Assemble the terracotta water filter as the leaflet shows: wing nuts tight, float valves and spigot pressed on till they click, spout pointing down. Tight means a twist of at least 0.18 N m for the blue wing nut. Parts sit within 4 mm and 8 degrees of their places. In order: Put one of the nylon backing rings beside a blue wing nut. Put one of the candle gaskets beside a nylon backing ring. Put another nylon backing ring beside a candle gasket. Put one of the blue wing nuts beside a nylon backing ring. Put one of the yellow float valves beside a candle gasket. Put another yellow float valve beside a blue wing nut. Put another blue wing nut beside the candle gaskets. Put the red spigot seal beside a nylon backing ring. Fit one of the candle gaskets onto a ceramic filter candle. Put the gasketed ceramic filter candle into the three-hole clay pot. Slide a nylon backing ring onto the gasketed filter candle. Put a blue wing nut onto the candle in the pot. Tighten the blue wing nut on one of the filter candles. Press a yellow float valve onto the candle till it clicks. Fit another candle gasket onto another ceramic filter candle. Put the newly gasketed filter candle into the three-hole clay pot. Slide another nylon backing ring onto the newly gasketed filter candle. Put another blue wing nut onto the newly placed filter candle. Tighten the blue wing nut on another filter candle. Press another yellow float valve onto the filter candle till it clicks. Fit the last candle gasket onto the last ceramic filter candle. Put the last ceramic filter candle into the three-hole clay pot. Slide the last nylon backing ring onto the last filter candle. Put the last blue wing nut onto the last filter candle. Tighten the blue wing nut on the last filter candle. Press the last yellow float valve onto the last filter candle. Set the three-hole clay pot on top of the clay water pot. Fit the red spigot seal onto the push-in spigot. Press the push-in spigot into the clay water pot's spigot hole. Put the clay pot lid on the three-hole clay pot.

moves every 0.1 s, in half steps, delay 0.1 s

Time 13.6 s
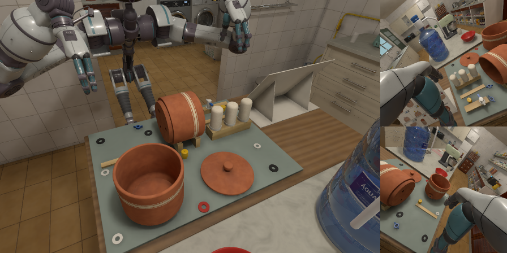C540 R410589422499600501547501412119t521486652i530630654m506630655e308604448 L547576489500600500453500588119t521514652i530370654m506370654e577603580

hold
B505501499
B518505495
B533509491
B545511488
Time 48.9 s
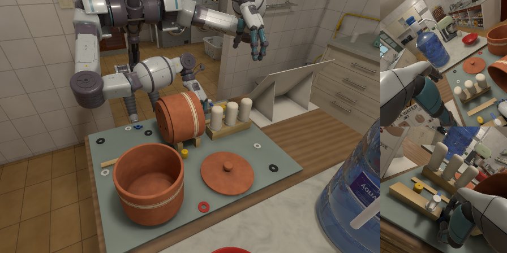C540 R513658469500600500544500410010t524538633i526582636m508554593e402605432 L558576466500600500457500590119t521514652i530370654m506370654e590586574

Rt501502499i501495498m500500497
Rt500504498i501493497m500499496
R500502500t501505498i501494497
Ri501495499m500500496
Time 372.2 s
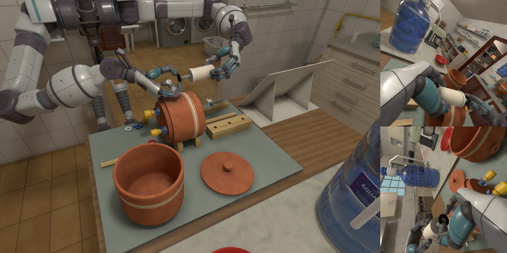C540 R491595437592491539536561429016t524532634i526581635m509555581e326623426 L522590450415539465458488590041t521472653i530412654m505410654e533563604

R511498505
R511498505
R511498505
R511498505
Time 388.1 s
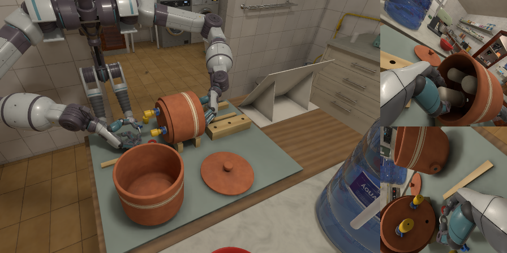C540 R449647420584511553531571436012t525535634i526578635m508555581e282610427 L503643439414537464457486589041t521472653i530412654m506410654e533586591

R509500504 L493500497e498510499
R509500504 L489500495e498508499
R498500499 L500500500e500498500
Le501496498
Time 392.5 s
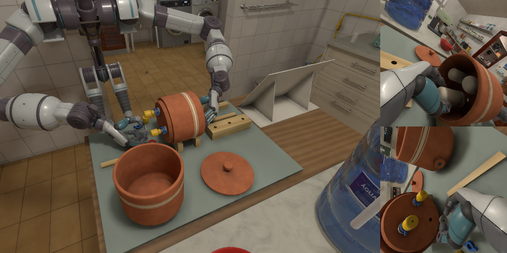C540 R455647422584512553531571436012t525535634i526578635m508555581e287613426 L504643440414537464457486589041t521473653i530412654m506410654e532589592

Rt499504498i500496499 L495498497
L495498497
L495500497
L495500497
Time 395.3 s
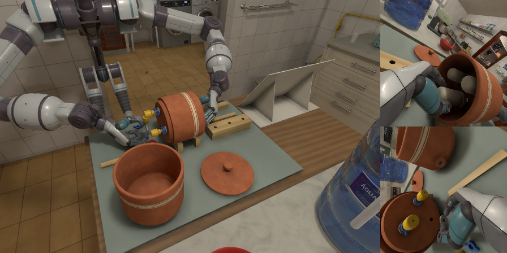C540 R455647423584512553531571436011t524535633i526579636m508555581e288613426 L503642439414537464457486589041t522472653i530412654m506410654e532590592

L491500496
L489500495
L489500495
L491498496
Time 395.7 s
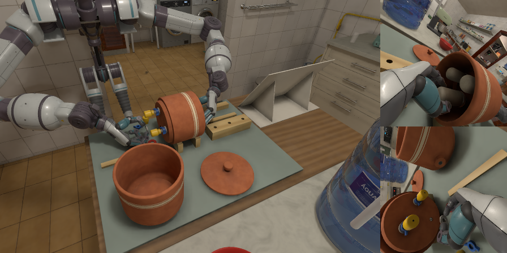C540 R455647423584512553531571436011t524535633i526579636m508555581e288613426 L501642439414537464457486589041t522472653i530412654m506410654e532590591

L491500496
L491500496
L489500495
L489498495
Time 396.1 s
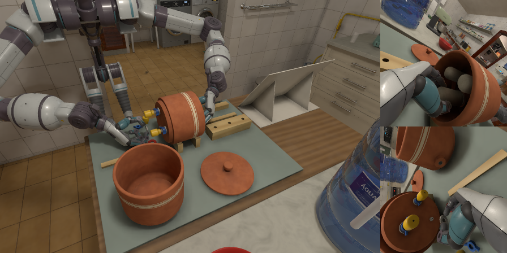C540 R455647423584512553531571436011t524535633i526579636m508555581e288613426 L499642438414537464457486589041t522472653i530412654m506410654e533590590

L491498496
L491500496
L491500496
Rt501502499i501495498 L489500495
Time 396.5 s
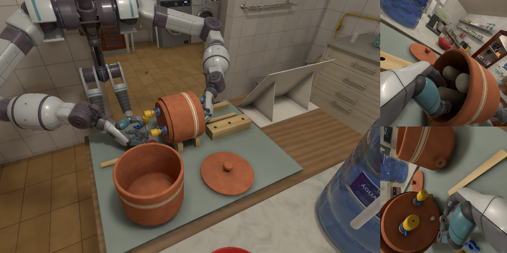C540 R455647423584512553531571436011t524535633i526579636m508555581e288613426 L497642437414537464457486589041t522472653i530412654m506410654e533591590

L489498495
L490498498
L494498499
L496500498
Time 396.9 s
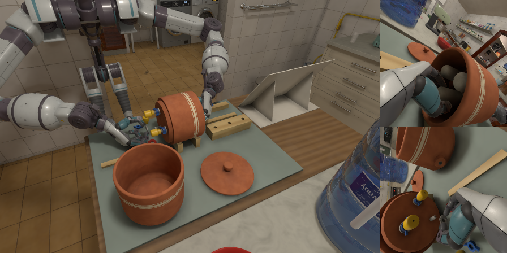C540 R455647423584512553531571436011t525535633i526578636m508555581e288613426 L495642436414537464457486589041t522472653i530412654m506410654e533591589

L495500497
hold
hold
hold
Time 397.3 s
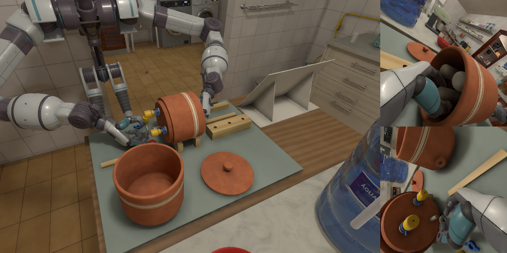C540 R455647423584512553531571436011t525535633i526578636m508555581e288613426 L494642435414537464457486589041t522472653i530412654m506410654e533591588

R502498501
R504498500
R508498497499502502500
R511500496
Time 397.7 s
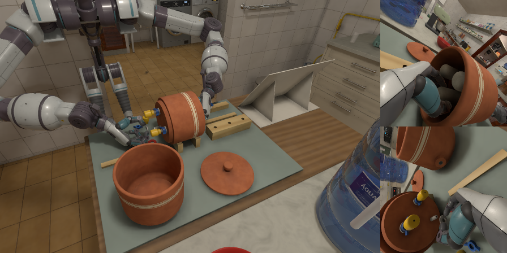C540 R456647423584511553531571436011t525535633i526578636m508555581e288613426 L494642435414537464457486589041t522472653i530412654m506410654e533591588

R511500496499502502500
R511500496499502502500
R510498498499502502500
R512498499499502502500
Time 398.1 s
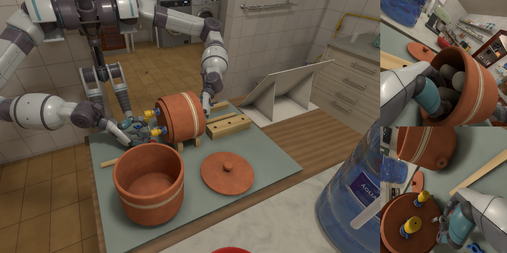C540 R458647422584513552529571435011t525535633i526578636m508555581e290614426 L494642435414537464457486589041t522472653i530412654m506410654e533591588

R512500499499502502500
R511500496499502502500
R511500496499502502500
R510498498499502502500
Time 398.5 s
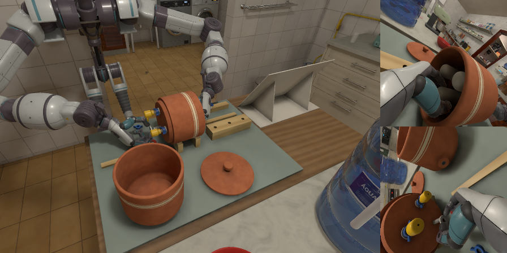C540 R460647421585514551527571435011t525535633i526578636m508555581e293615425 L494642435414537464457486589041t522472653i530412654m506410654e533591588

R510498498499502502500
R509498500
R508500502
R507500503
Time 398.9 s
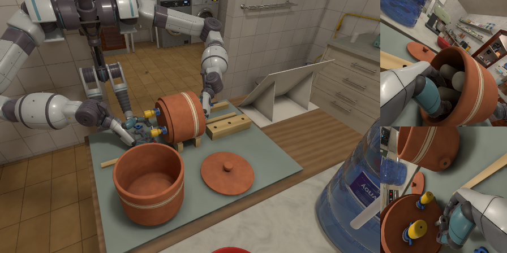C540 R462646421585516550526571434011t525535633i526578636m508555581e295615425 L494642435414537464457486589041t522472653i530412654m506410654e533591588

R505500503
R505500503
R505500503
R509500504
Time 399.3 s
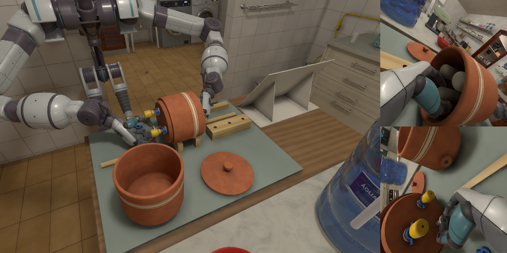C540 R464647421585516550526571434011t525535633i526578636m508555581e296616425 L494642435414537464457486589041t522472653i530412654m506410654e533591588

R509500504
R511500505
R511498505 Lt503472492
R511498505
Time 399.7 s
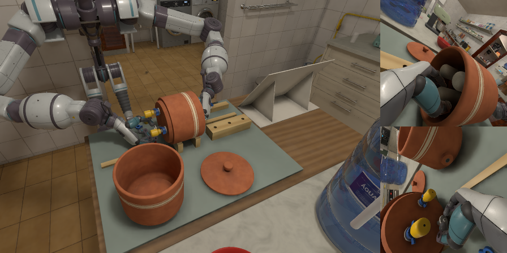C540 R465647422585516550526571434011t525535633i526578636m508555581e298617425 L494642435414537464457486589041t522472653i530412654m506410654e533591588

R511500505e511498496
R511500505
R511500505
R508500506
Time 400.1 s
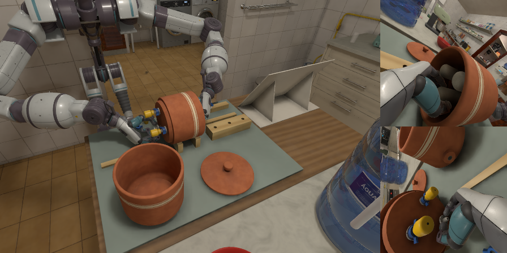C540 R468646423585516550526570434011t525535633i526578636m508555581e300617425 L494642435414537464457486589041t522472653i530412654m506410654e533591588

R508500506
hold
R504500502
hold
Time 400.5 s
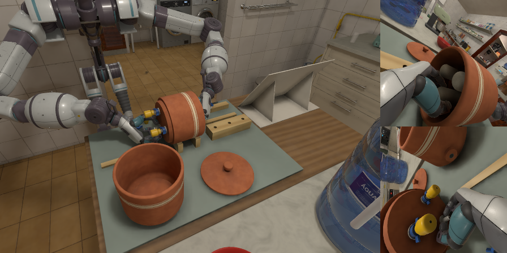C540 R469646424585516550526571434011t525535633i526578636m508555581e302618425 L494642435414537464457486589041t522472653i530412654m506410654e533591588

hold
Rt499502500i501496498
Rt500501500i500499499
Rt500499500i500501500
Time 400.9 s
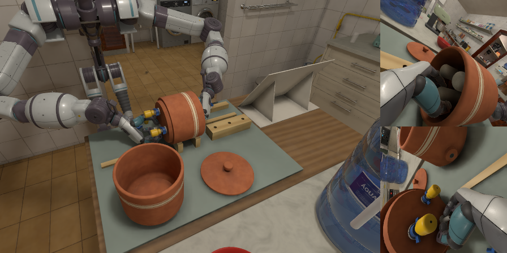C540 R470646424585516550526571434012t524535634i526578636m508555581e302618425 L494642435414537464457486589041t522472653i530412654m506410654e533591588

hold
Ri500502500
Rt500497500i499505500m500499505
Rt500494500i499508500m500500507
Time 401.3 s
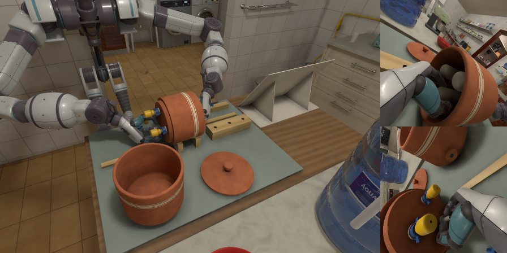C540 R470646424585516550526571434013t524534634i526580636m508555581e302618425 L494642435414537464457486589041t522472653i530412654m506410654e533591588

Rt500495500m500500508
Rt500498500m500500507
Rm500500505
hold
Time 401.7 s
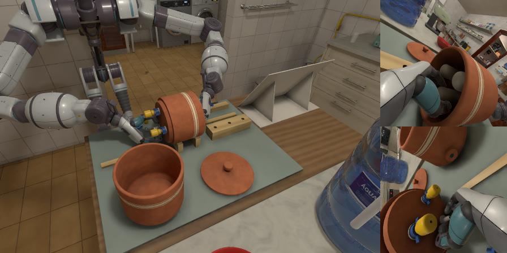C540 R470646424585516550526571434021t524529633i525587636m508554590e302618425 L494642435414537464457486589041t522472653i530412654m506410654e533591588

Rm500500502
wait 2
R496500498
R480500491
R463500485499500502500t500501500i500499500
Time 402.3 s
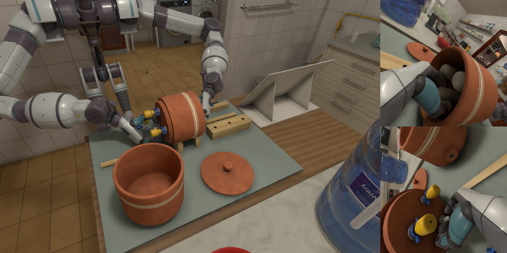C540 R469646424585516550526571434021t524529633i525587636m508554593e302618425 L494642435414537464457486589041t522472653i530412654m506410654e533591588

R449496482492496507500
R444492487487492514500e459454487
R454488498479490521500e475446482
R467488509475488526500e492446479
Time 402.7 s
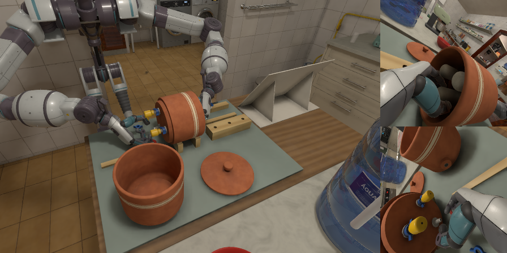C540 R459646421583524551523568430020t524530633i525586636m508554593e294613424 L494642435414537464457486589041t522472653i530412654m506410654e533591588

R478488514473486529500
R482492516473484529500
R485492517473484529500
R485494517473486529500
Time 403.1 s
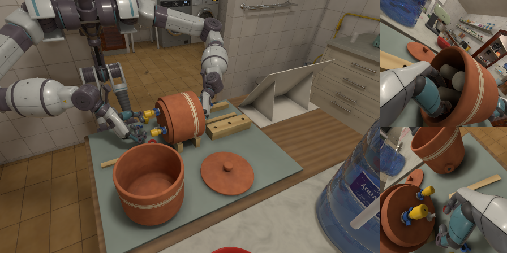C540 R453645424571549551518557420020t524530633i525586636m508554593e294603420 L494642435414537464457486589041t522472653i530412654m506410654e533591588

R487492518474486527500
R489494519473486529500e534454479
R491496520473484529500e539452479
R492496521473484529500e547454480
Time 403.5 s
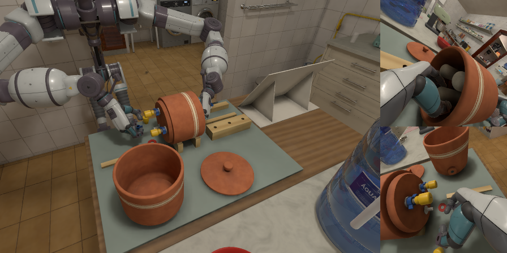C540 R450645427554570546517545412020t524530633i525586636m508554593e299595416 L494642435414537464457486589041t522472653i530412654m506410654e533591588

R492498523475486530500e548460483
R492496523475486530500e552462485
R492498521473486529500e555460486
R494500522473486529500e557462487
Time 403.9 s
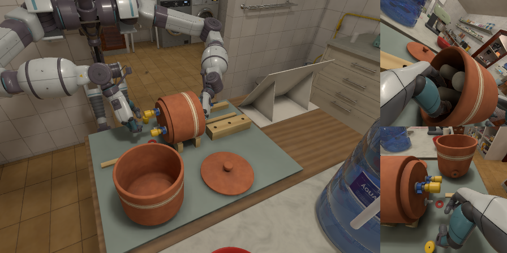C540 R447645431534587536518531407020t524530633i525586636m508554593e308586413 L494642435414537464457486589041t522472653i530412654m506410654e533591588

R493500523473486529500e561460489
R492500523475484530500
R492500523473484529500
R492500523473486529500
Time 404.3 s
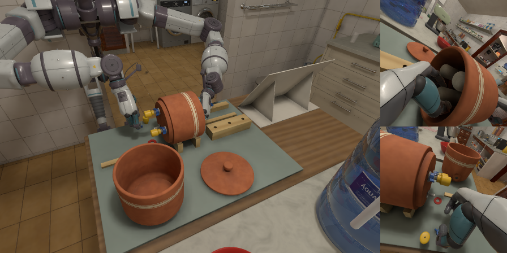C540 R444645434513597521523518404020t524530633i525586636m508554593e320579411 L494642435414537464457486589041t522472653i530412654m506410654e533591588

R492500523473486529500
R494502522476486528500e570462502
R495508520476486526500
R494516517480488524500
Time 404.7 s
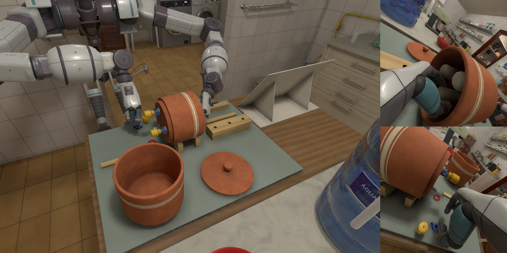C540 R441646438493600503531505405020t524530633i525586636m508554593e332572410 L494642435414537464457486589041t522472653i530412654m506410654e533591588

R496528514486492516500
R497534505
R499526502
R500510500
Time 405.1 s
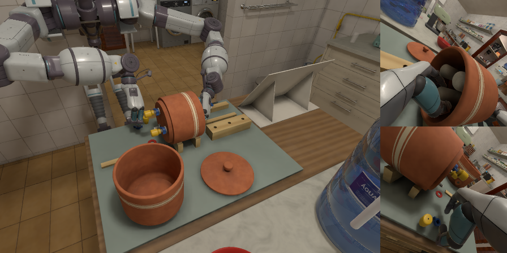C540 R440652439484599494535500406020t524530633i525586636m508554593e341572411 L494643435414537464457486589041t522472653i530412654m506410654e533591588

R500500500500500500500
hold
hold
R500504500
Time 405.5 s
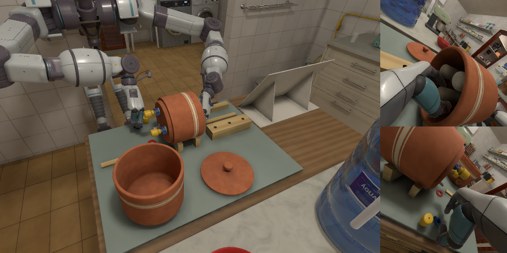C540 R440652439484599494535500406020t524530633i525586636m508554593e341572412 L494642435414537464457486589041t522472653i530412654m506410654e533591588

R500508500
R500512500e504500500
R501510498
R501510498
